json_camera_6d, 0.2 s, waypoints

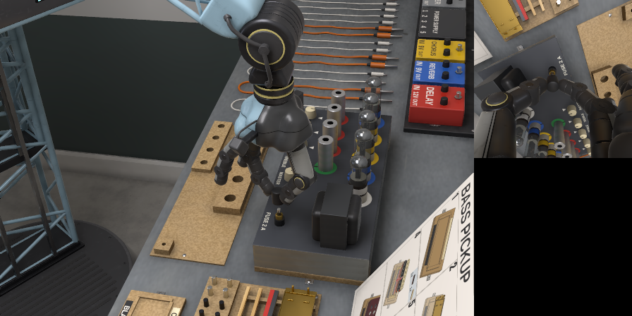R 65 48 1176, 6 80 59, -76 -35 55, 15, tips 0 -20 175, 30 96 176, 0 18 178, -30 97 175. Camera 867, -7 -80 -59
{"arm": {"position": [0.065, 0.048, 1.176], "rotation": [-0.650, 0.483, -0.587, -0.758, -0.351, 0.550], "gripper": 0.015, "thumb": [0.000, -0.020, 0.175], "index": [0.030, 0.096, 0.176], "middle": [0.000, 0.018, 0.178], "ring": [-0.030, 0.097, 0.175]}}

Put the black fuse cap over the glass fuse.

{"arm": {"position": [0.066, 0.055, 1.180], "rotation": [-0.651, 0.482, -0.586, -0.756, -0.345, 0.556], "gripper": 0.000, "thumb": [0.000, -0.012, 0.173], "index": [0.030, 0.096, 0.176], "middle": [0.000, 0.005, 0.173], "ring": [-0.030, 0.095, 0.177]}}
